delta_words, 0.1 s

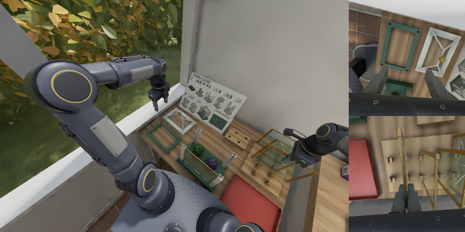R 518 551 184, -1 100 -1, 68 2 73, 4. L -73 455 453, 0 100 0, 58 0 81, 68. Base. Camera 740, 0 77 64, 100 0 0

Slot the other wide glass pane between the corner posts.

R left 2 up 3 tipaway 0 close 4 L right 0 B500500500
